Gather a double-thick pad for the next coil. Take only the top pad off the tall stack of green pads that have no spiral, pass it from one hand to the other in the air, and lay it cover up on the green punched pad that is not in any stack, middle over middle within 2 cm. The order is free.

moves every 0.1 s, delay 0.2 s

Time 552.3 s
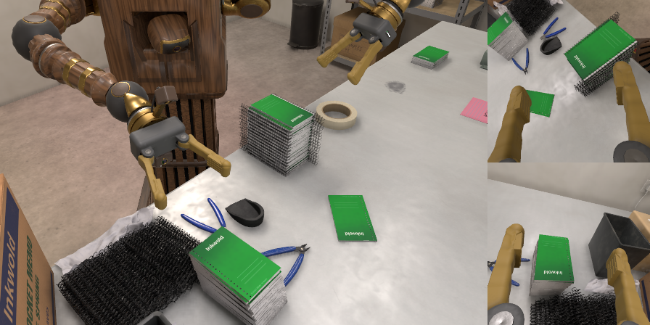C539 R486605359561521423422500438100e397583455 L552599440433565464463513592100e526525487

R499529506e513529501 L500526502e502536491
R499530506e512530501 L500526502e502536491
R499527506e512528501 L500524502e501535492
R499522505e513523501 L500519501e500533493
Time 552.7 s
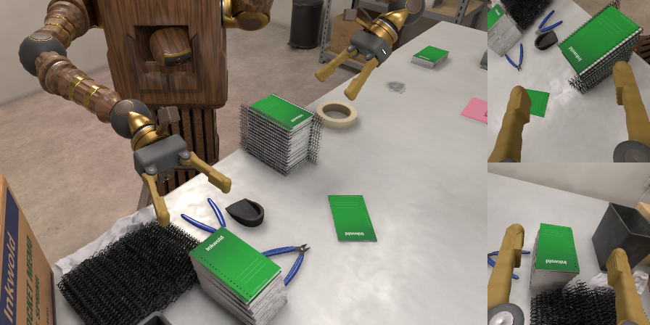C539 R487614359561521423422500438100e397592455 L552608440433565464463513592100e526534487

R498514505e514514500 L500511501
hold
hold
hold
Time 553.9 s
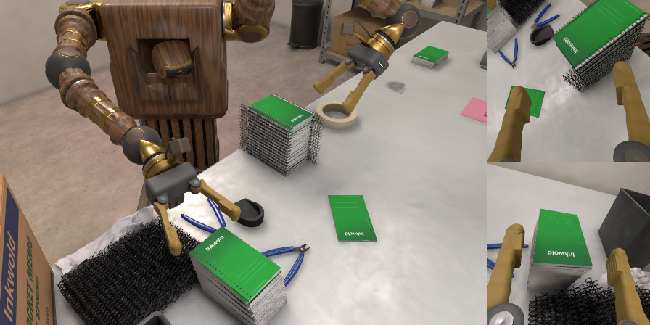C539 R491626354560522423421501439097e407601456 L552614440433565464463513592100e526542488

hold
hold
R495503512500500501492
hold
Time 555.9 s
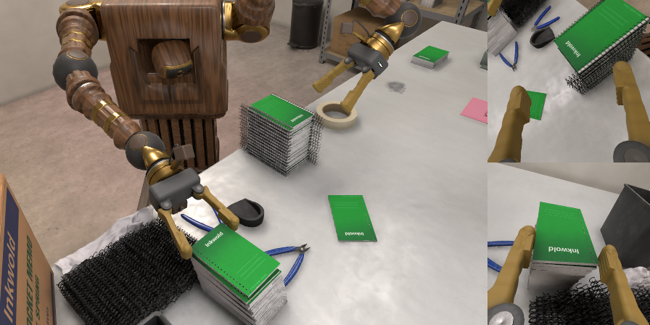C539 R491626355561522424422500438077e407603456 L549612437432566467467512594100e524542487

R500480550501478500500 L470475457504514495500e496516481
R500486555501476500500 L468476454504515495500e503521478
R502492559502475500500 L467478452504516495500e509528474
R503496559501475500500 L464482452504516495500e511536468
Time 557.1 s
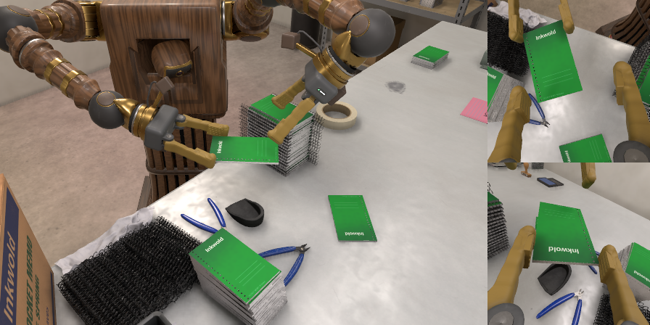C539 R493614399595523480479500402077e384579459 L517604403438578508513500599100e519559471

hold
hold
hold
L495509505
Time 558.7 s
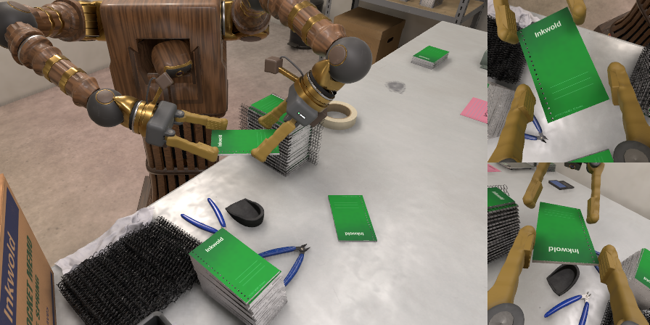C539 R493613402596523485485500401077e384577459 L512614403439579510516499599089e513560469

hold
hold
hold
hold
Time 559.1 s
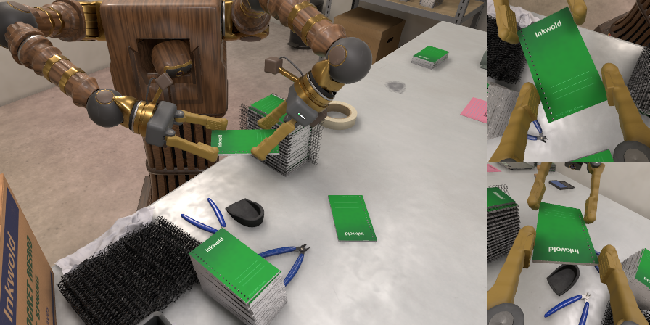C539 R493613402596523485485500401077e384577459 L512614403439579510516499599077e513561469

R500499502500501500523 L499500504500500500490
hold
hold
hold
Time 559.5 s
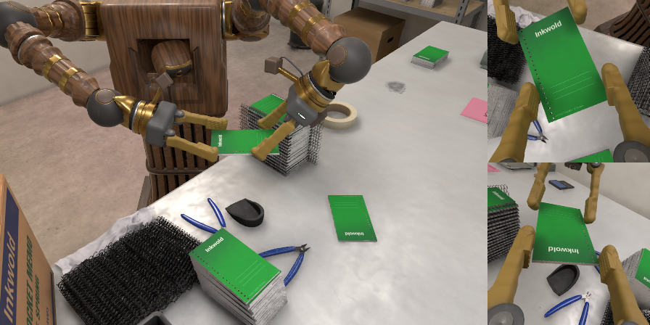C539 R493613402596523485485500401084e384577459 L512614403439579510516499599077e513561469

hold
hold
R495496503
R488488504
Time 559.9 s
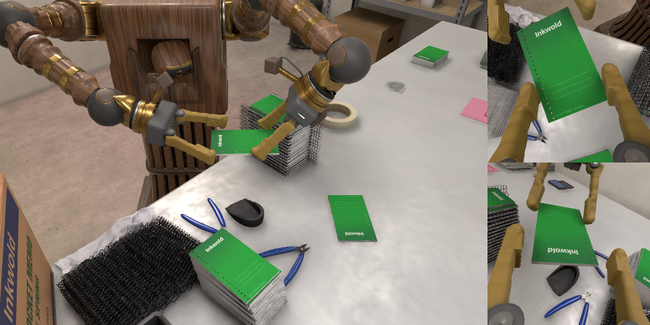C539 R493613402596523485484500401100e384577459 L512614403439579510516499599076e513560469

R479478505 L504499501499498500500
R471467506 L511500498499495500500
R468462507 L519501495500490500500
R467460507 L524502492500485500500
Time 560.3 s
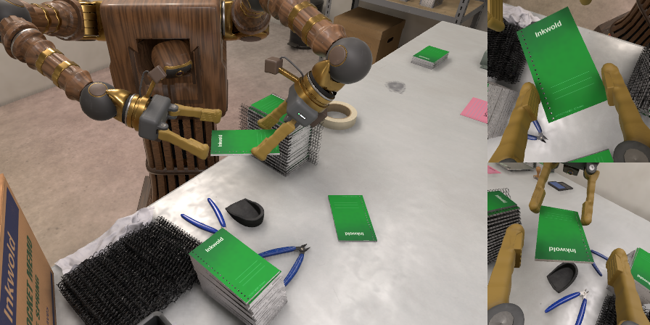C539 R489609403596523485484500401100e381575460 L512614403439579510515499599076e513560469

R470464506 L526503490500481500500
R476471505 L527503489500478499500
R484480505 L527504488500477499500e515517492
R491489503 L527505488500476499500e513517492
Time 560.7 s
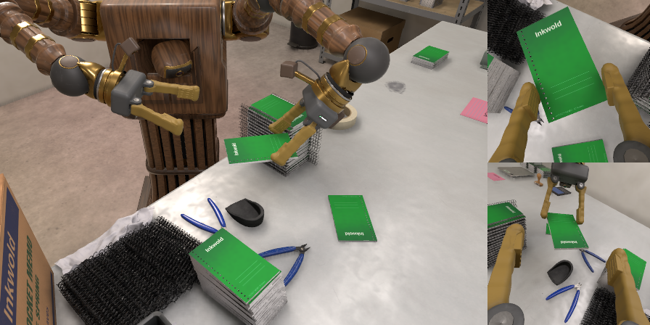C539 R478596404596523484484500401100e372564467 L521615399438579498495499600076e519561469

L526506487500476499500e512517492
L526506487500476499500e513517492
R500499502 L526506487500476499500e513516492
L527507487500477500500e512519492
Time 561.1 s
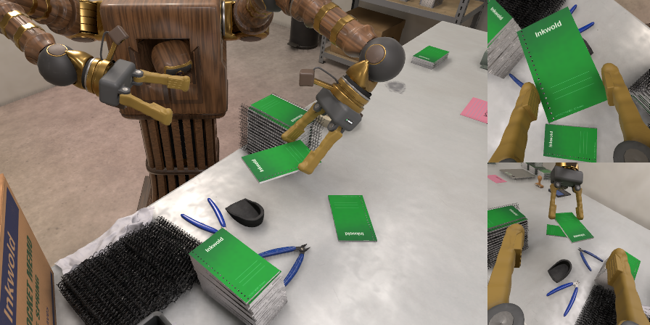C539 R476593404596523485484501401100e371562469 L530617394442579482469499595076e521561470

L526509486500477500500
L526510487500477500500
L526510487500476499500
L526510488500476499500
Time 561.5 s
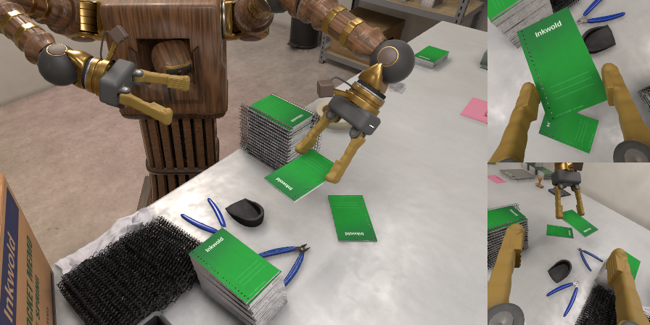C539 R476593404596523485484500401100e371562469 L539620388449580468446498584076e522562469

L526511488500476499500
L526513489500476499500
L525515490500476499500
L524516492500476500500
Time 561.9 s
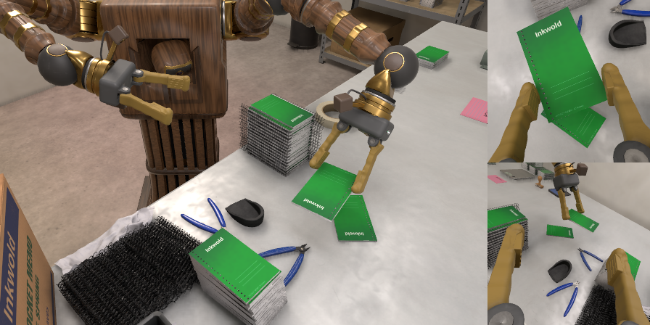C539 R476593404596523485484501401100e371562469 L548624384459580456425498566076e523563469

L523518494500477500500
L522520496500477500500
L519522499500477499500
L515523502500478499500e490520488
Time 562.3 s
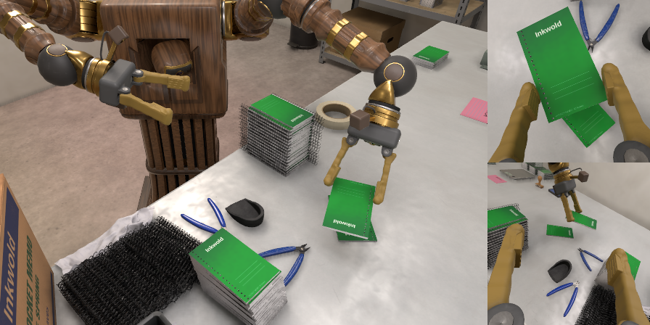C539 R476593404596523485484501401100e371562469 L555629381470580448412498547076e522564468

L510521505500481499500e488518489
L506517506500485500500e490518490
L504511506500490500500
L502506505500494500500
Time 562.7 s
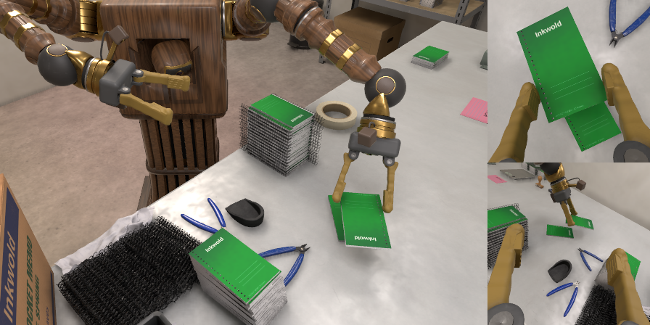C539 R476593404596523485484501401100e371562469 L559637381484581443403499525076e519566467

hold
hold
hold
L499498502
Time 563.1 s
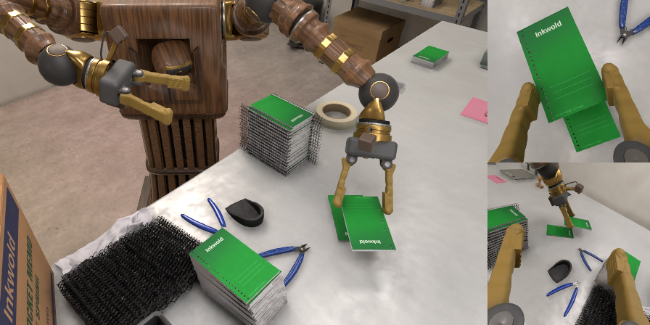C539 R476593404596523485484500401100e371562469 L560639381488581442402498518076e516566466

hold
L499499508
L499499518
L499502530
L499507541
L500515543e498496502
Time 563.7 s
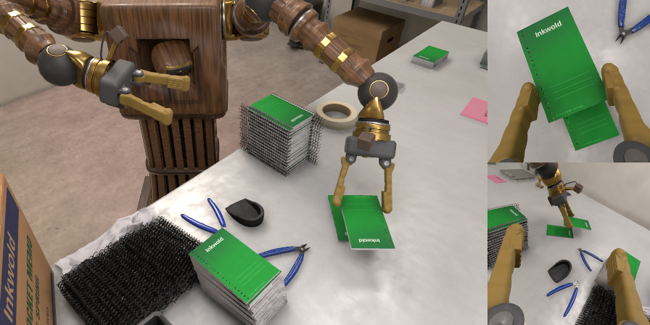C539 R476593404596523485484501401100e371562469 L560639384488581442402499518076e515563468

L500524537500500500500
L500527526
L500525516
L500521509
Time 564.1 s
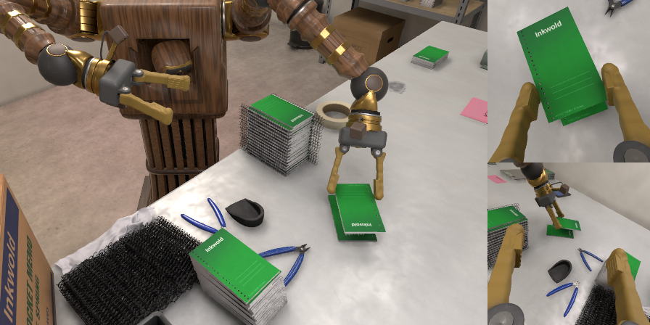C539 R476593405596523485484500401100e371562469 L560643395488580442402499518076e515559470

L499517505
L500512503
L500507503
hold
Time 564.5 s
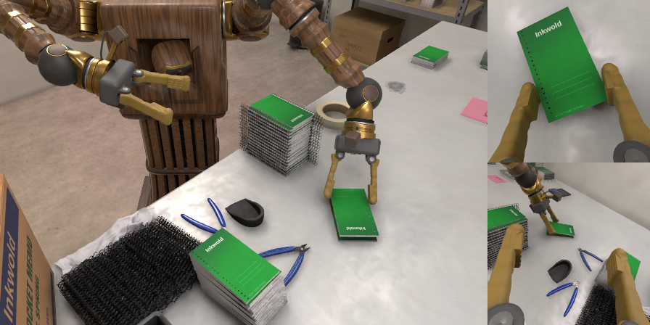C539 R476593404596523485484501401100e371562469 L560651399488581442402499518076e517561469

hold
hold
L500499502500500500516
hold
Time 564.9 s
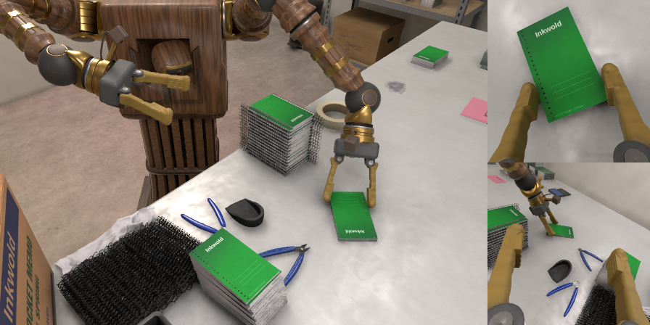C539 R476593405596523485484500401100e371562469 L560653399488581442402499518076e517561469

hold
hold
L499497501500500500508
L499488501
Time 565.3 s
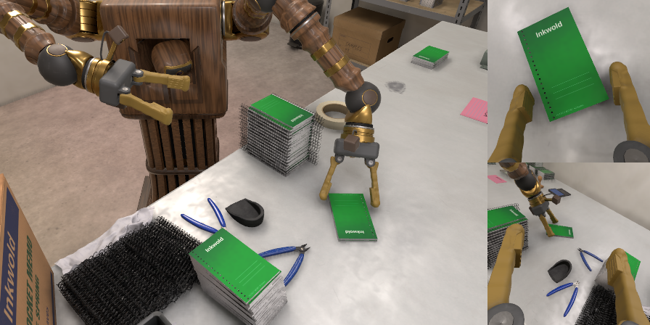C539 R476593404596523485484500401100e371562469 L560653399488581442402499518093e517561469

L499474501
L500458502e490494503
L500446502e488490506
L500441502e488490507
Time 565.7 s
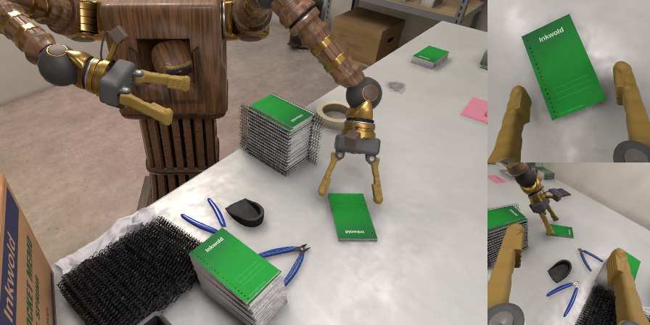C539 R476593404596523485484501401100e371562469 L560646399488581442402499518100e516558471

L500442502e490491506
L500452502
L500463502
L500478502
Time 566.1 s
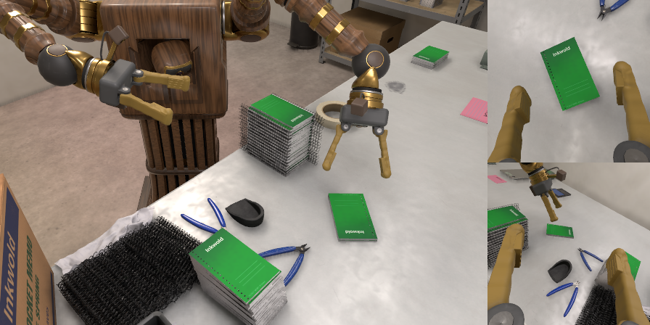C539 R476593405596523485484500401100e371562469 L560628399488581442402499518100e511551476

L500488501
L500496502
hold
hold
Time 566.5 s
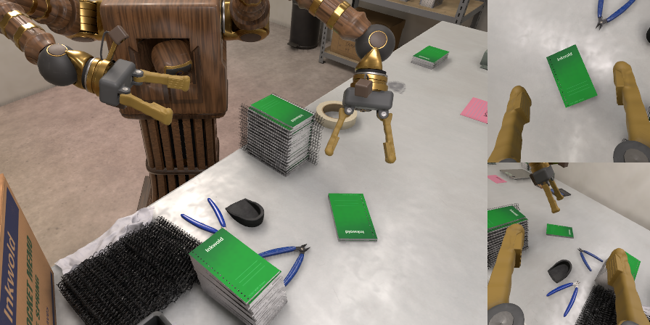C539 R476593405596523485484500401100e371562469 L560623399488581442402499518100e510550477

hold
hold
hold
hold
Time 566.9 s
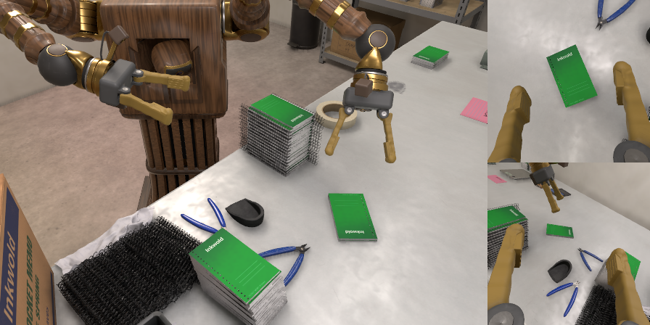C539 R476593405596523485484501401100e371562469 L560623399488581442402499518100e510550477

hold
hold
hold
hold
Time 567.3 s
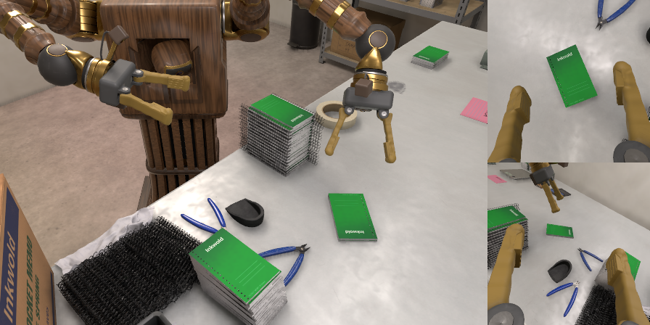C539 R476593405596523485484500401100e371562469 L560623399488581442402499518100e510550477

done
